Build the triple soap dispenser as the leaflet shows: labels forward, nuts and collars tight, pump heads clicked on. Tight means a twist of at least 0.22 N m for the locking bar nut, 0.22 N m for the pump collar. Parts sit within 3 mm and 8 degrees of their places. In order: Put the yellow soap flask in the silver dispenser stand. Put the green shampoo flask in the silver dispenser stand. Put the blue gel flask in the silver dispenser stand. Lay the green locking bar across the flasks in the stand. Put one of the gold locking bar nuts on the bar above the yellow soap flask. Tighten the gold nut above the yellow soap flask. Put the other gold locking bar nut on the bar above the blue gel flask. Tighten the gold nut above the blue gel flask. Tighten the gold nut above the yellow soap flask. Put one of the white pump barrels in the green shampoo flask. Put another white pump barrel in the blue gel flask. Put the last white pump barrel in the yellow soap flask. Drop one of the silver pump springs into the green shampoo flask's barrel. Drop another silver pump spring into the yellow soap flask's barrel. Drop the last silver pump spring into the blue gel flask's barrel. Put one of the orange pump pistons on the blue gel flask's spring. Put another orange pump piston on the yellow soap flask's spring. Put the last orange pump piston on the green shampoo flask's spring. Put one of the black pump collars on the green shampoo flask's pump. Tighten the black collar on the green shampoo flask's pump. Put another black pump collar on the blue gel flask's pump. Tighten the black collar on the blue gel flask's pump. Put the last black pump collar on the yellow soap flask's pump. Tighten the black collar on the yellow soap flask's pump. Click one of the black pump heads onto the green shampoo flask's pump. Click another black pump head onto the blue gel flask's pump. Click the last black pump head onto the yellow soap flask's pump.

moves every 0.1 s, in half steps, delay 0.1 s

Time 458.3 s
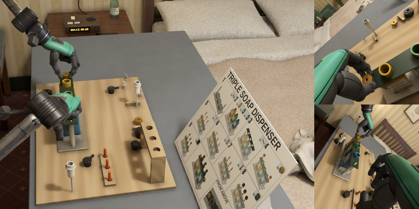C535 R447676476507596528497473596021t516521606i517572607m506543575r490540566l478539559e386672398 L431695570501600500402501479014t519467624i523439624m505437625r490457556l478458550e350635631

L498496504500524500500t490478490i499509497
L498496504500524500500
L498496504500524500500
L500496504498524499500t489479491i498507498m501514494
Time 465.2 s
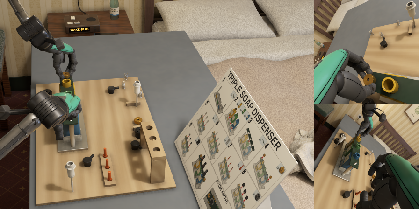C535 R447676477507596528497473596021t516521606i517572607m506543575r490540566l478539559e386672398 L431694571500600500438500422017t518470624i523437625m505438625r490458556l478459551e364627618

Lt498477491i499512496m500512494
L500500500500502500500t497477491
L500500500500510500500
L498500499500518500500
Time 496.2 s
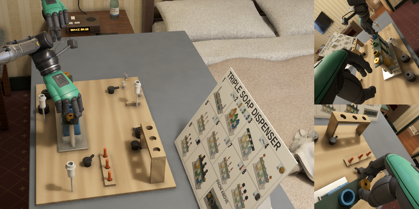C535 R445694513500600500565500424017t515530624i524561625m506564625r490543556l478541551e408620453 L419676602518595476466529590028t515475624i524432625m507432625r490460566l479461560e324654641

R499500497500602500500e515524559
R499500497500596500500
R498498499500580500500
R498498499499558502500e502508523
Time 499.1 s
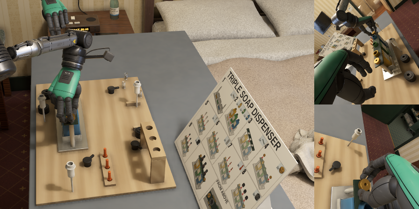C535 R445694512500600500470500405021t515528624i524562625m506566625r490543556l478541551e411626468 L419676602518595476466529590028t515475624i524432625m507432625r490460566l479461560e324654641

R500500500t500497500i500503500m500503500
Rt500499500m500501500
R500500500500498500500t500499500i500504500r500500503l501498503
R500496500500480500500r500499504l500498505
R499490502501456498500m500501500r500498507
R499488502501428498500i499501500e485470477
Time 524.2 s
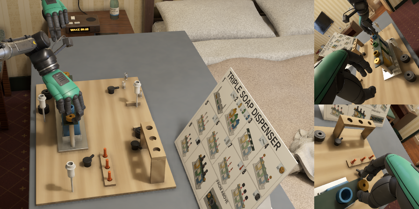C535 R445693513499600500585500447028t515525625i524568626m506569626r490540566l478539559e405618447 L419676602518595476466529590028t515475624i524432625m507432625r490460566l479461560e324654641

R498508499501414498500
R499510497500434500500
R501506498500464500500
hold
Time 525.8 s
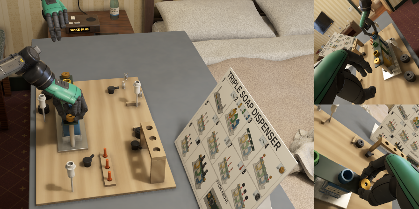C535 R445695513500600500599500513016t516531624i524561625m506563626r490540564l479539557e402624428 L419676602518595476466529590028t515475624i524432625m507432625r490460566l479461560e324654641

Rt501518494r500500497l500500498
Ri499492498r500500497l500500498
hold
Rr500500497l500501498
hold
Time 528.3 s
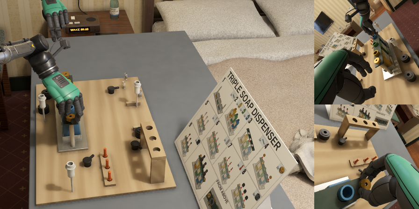C535 R445695513500600501582501442016t514532624i524561625m505564626r490543556l478542551e406619448 L420676602518595476466529590028t515475624i524432625m507432625r490460566l479461560e324654641

hold
hold
R497498496500510500500
R497498496500520500500
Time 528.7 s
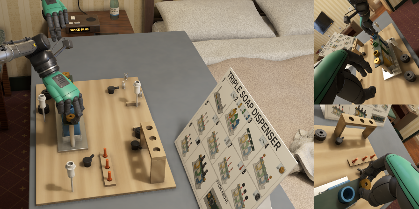C535 R445695513500600501579501439016t514532624i524561625m505564626r490543556l478542551e406619450 L419676602518595476466529590028t515475624i524432625m507432625r490460566l479461560e324654641

R497498496500524500500
R497498496500524500500e500496522
R496498498500524500500
R496498498500524500500
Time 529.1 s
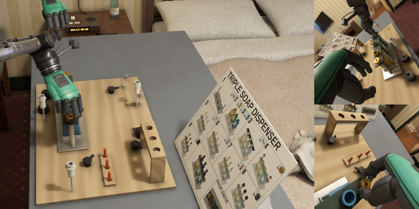C535 R445694513500600501567500426016t515532624i524561625m506564626r490543556l478542551e406619453 L420676602518595476466529590028t515475624i524432625m507432625r490460566l479461560e324654641

R497498496499524502500
R497498496499524502500
R496498498500524500500
R495498497500524500500
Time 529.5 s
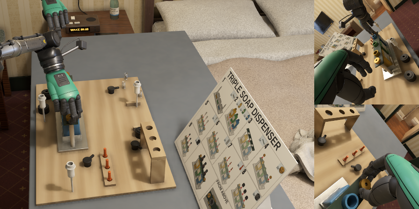C535 R445695513500600500554500416016t514532624i524560625m506564626r490543556l478542551e407620457 L420676602518595476466529590028t515475624i524432625m507432625r490460566l479461560e324654641

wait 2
R496498498500502500500t506525490m500484493
hold
R495498497500502500500
R496498498499510502500
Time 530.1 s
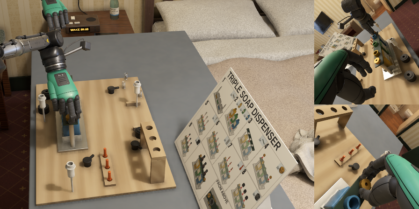C535 R445695513500600500546500411016t514532624i524560625m507564626r490543556l478542551e408620459 L420676602518595476466529590028t515475624i524432625m507432625r490460566l479461560e324654641

R496498498499518502500
R496498498500524500500
R495498497500524500500
R495498497502524501500t507525490
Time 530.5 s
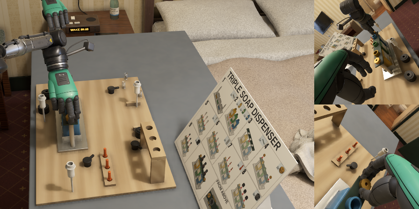C535 R445694513500600500537500407016t514532624i524560625m507565626r490543556l478542551e408621461 L420676602518595476466529590028t515475624i524432625m507432625r490460566l479461560e324654641

R496498498502524501500e501502512
R496498498500526500500
R495498497500526500500
R495498497499524502500
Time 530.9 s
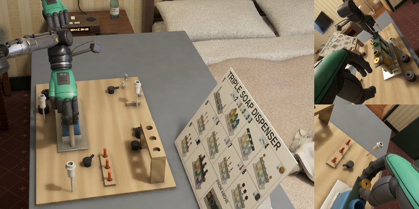C535 R446695513500600500520500402016t514532624i524559625m507565626r490543556l478542551e409622464 L420676602518595476466529590028t515475624i524432625m507432625r490460566l479461560e324654641

R495498497499522502500
R495498497500516500500t508526490m498483492
hold
hold
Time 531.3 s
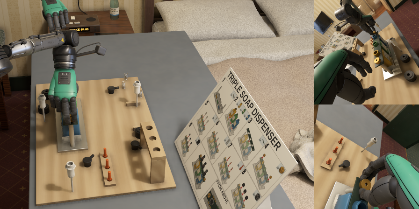C535 R446695512500600500506500400016t513531624i524559625m507565626r490543556l478542551e409623465 L420676602518595476466529590028t515475624i524432625m507432625r490460566l479461560e324654641

hold
R496498498500510500500
R496498498500520500500
R496498498500524500500
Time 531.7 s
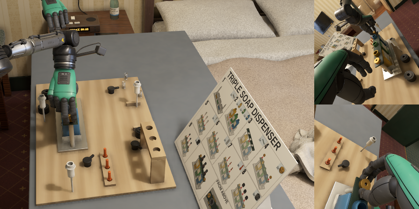C535 R445694512500600500503500400015t514531624i524560625m505564626r490543556l478542551e410624465 L420676602518595476466529590028t515475624i524432625m507432625r490460566l479461560e324654641

R496498498501526503500t510526489
R496498498501526503500
R496498498500526500500
R496498498500524500500
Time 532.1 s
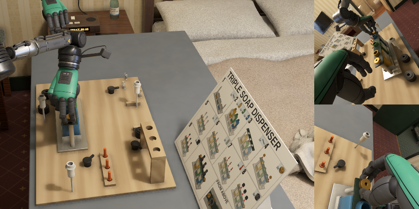C535 R445694512499600500485500401015t513532624i525560625m505564626r490543556l478542551e411626467 L420676602518595476466529590028t515475624i524432625m507432625r490460566l479461560e324654641

R496498498500524500500e501502507
R496498498500516500500t512527489i497488495m500485493
hold
hold
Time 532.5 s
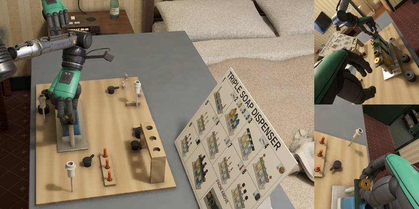C535 R446694512500600500471500404015t514531624i525559625m506564626r490543556l478542551e411626468 L420676602518595476466529590028t515475624i524432625m507432625r490460566l479461560e324654641

Rt499521492m500484493
R497498501500500500500t491512495i498492497m500487494
hold
Rt491508497i498491497m499488495
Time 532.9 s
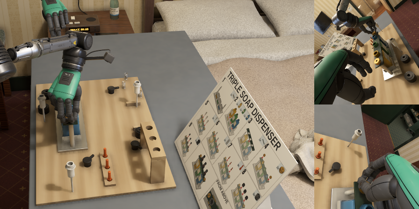C535 R446694511500600499470499405000t528548618i523556624m506559624r490543556l478542551e411626468 L420676601518595476466529590028t515475624i524432625m507432625r490460566l479461560e324654640

hold
Rt493508497i499490497
Rt494503499i499494498m500492496r500500502l500500501
Rt492490504i500503500m500501499r500497503
R498500508t490478505i500511501m501508500r500498506l501497506
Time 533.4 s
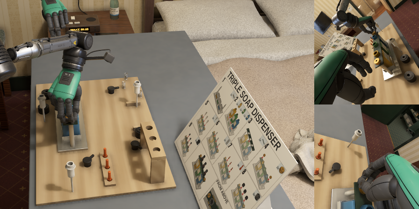C535 R446694511500600499470499405000t528548619i523556624m506559624r490543556l478542551e411626468 L419676602518595476466529590028t515475624i524432625m507432625r490460566l479461560e324654641

Rt490475506i501512501m501509501r500498508l501498507
Rt487472506i501508501m501508501
Rt486478503m500503500r500500504l500500503
Rt493493500
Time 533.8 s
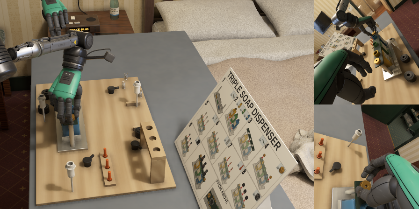C535 R446694512499600499470499405027t519526624i524568625m507568625r490540565l479539558e411626468 L419676602518595476466529590028t515475624i524432625m507432625r490460566l479461560e324654641

Rt499503500m500499500
Rt502506500
Rt502505500
hold
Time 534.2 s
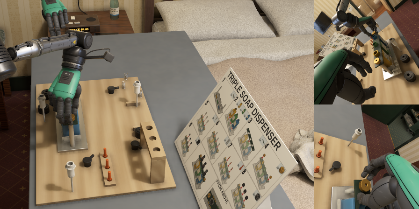C535 R445694512500600499470499404031t513522625i524568626m507568625r490540566l479539559e411626468 L419676602518595476466529590028t515475624i524432625m507432625r490460566l479461560e324654641

hold
hold
R500498500500496500500
R497494501502478501500
R495490504503452499500
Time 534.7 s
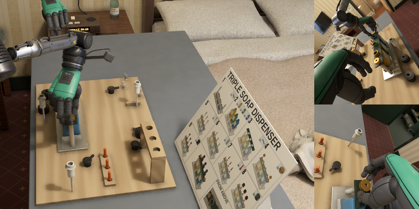C535 R446694512499600499471499404029t514525624i524568626m507568625r490540566l479539559e411626468 L419676602518595476466529590028t515475624i524432625m507432625r490460566l479461560e324654641

R495490504501426498500
R496492503501408498500e483468464
R496494503500398500500e481468450
R497496501500396500500
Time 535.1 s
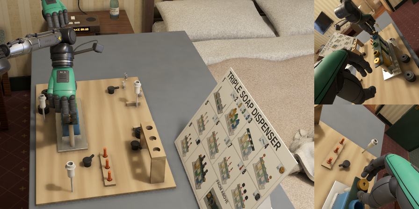C535 R445693513500600501521501402029t514525624i524568626m507568625r490540566l479539559e409622463 L419676602518595476466529590028t515475624i524432625m507432625r490460566l479461560e324654641

R497502501501398498500
R498504499501402498500e485494420
R498506499501416498500
R496508498501436498500
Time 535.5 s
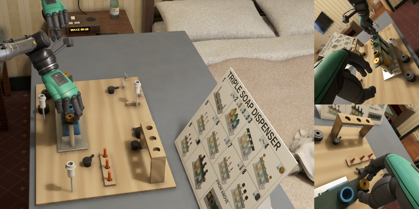C535 R445693513500600501582500443029t514525624i524568626m507568625r490540566l479539559e406619448 L419676602518595476466529590028t515475624i524432625m507432625r490460566l479461560e324654641

R498506499500466500500
R500502500
R500500500500500500500
R500500500
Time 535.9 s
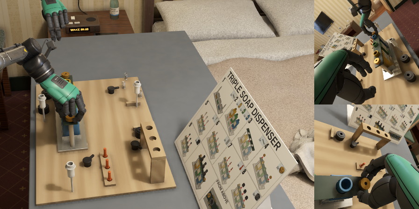C535 R444694513500600500595500470029t514525624i524568626m507568625r490540566l479539559e404620440 L419676602518595476466529590028t515475624i524432625m507432625r490460566l479461560e324654641

hold
hold
R501500498i500499500
Rt501505500i500494500m500495500
hold
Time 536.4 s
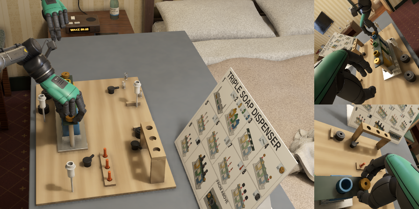C535 R444694513500600500595500469028t515525624i524568626m507568625r490540566l479539559e405620440 L419676602518595476466529590028t515475624i524432625m507432625r490460566l479461560e324654641

Rt500505500i500494500m500495500
Rt500504500i500499500m500501500
Rt500506499i499496499m499497499
Rt501515495i498492497m499492497r500500497l500500498
R500500500500498500500t502521492i498488496m499488495l501500497
Rt501516495i499490497m500491497r500500497
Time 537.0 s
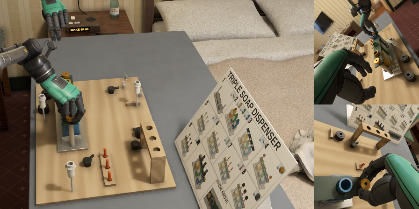C535 R444694513500600500595500469018t515530624i524563626m506565625r490540565l479539559e405620440 L419676602518595476466529590028t515475624i524432625m507432625r490460566l479461560e324654641

Rt501517495i499489497m500491497r500500497l501501497
Rr500500497
Rt501519493i498489496m500490496r500500497l500500498
Rt501522492i498488496m500489495r500500497l500500498
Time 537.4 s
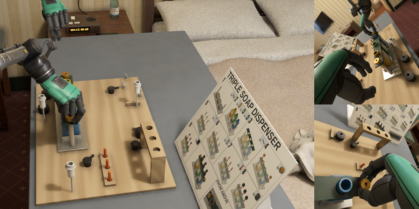C535 R445694513500600500595500470017t516531624i524562626m506564625r490540561l479540555e405620440 L419676602518595476466529590028t515475624i524432625m507432625r490460566l479461560e324654641

R498500499500506500500t501524491i497487495m499488495l500500498
R498500499500516500500r500501498l500501498
R500498500500522500500r500501498l500501498e502492523
R498498499500524500500
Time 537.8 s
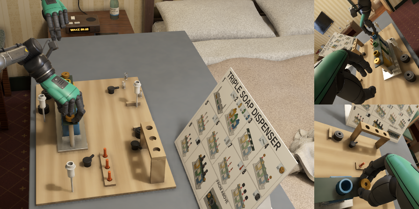C535 R445695513500600501594500465016t516531624i523561625m506563625r490540558l479540553e405620441 L419676602518595476466529590028t515475624i524432625m507432625r490460566l479461560e324654641

R498498499500524500500
R497500496500524500500m500487494r499501499l500501499
R497498496499524502500
R497498496499524502500
